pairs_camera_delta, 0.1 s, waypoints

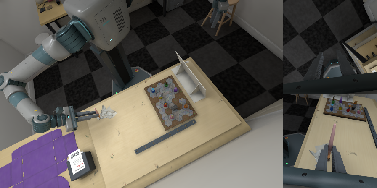R -276 122 781, 76 -7 65, 42 81 -41, 12. L 512 -509 924, 14 39 91, 1 92 -39, 42. Base. Camera 1700, -14 -38 -91

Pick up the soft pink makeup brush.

R: position x=-17 y=-14 z=+11 rotation rx=+2.3 ry=+3.2 rz=-2.1 grip=-11 | L: position x=+1 y=+0 z=+0 rotation rx=+0.2 ry=-0.3 rz=-0.2
